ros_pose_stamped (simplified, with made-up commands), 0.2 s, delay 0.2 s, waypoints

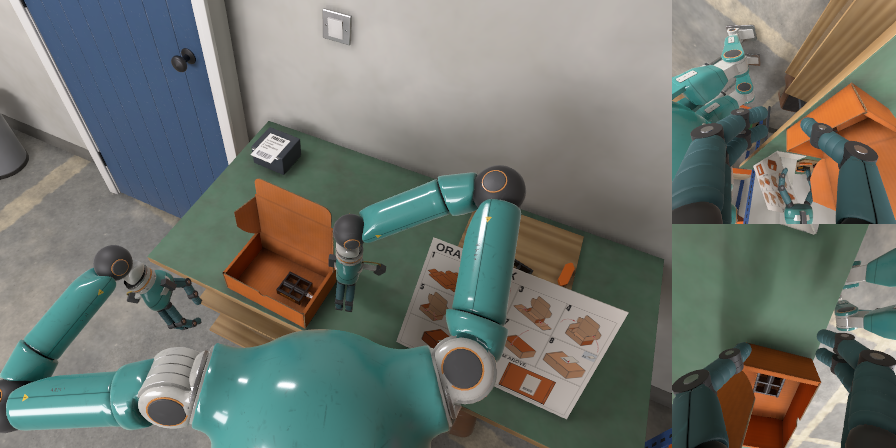R 368 -53 123, 0 0 -100, -99 17 0, 73, tips 0 -46 145, 12 44 147, -12 44 147. L 304 307 131, 1 -50 -87, 100 0 2, 36, tips 0 27 146, 12 -26 146, -12 -26 146. Base. Camera -242 -19 1161, 62 0 -79, 1 -100 1
right_pose: {position: {x: 0.3678, y: -0.0528, z: 0.1227}, orientation: {x: 0.645, y: -0.764, z: 0.001, w: 0.002}}
right_gripper: {position: 0.0726}
right_thumb: {thumb_x: 0.0000, thumb_y: -0.0458, thumb_z: 0.1452}
right_index: {index_x: 0.0115, index_y: 0.0439, index_z: 0.1466}
right_middle: {middle_x: -0.0115, middle_y: 0.0439, middle_z: 0.1467}
left_pose: {position: {x: 0.3040, y: 0.3070, z: 0.1306}, orientation: {x: 0.684, y: 0.682, z: -0.176, w: 0.188}}
left_gripper: {position: 0.0359}
left_thumb: {thumb_x: 0.0000, thumb_y: 0.0273, thumb_z: 0.1456}
left_index: {index_x: 0.0115, index_y: -0.0258, index_z: 0.1464}
left_middle: {middle_x: -0.0115, middle_y: -0.0257, middle_z: 0.1465}
base: {forward: 0.0000, left: 0.0000, turn_left: 0.000}

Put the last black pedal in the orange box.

right_pose: {position: {x: 0.4662, y: -0.1184, z: 0.1170}, orientation: {x: 0.782, y: -0.623, z: 0.002, w: 0.005}}
right_gripper: {position: 0.0734}
right_index: {index_x: 0.0115, index_y: 0.0438, index_z: 0.1466}
right_middle: {middle_x: -0.0115, middle_y: 0.0435, middle_z: 0.1467}
left_pose: {position: {x: 0.3042, y: 0.3072, z: 0.1301}, orientation: {x: 0.684, y: 0.681, z: -0.181, w: 0.189}}
left_gripper: {position: 0.0357}
left_thumb: {thumb_x: 0.0000, thumb_y: 0.0276, thumb_z: 0.1461}
left_index: {index_x: 0.0115, index_y: -0.0254, index_z: 0.1460}
left_middle: {middle_x: -0.0115, middle_y: -0.0254, middle_z: 0.1465}
base: {forward: -0.0003, left: -0.0001, turn_left: 0.000}
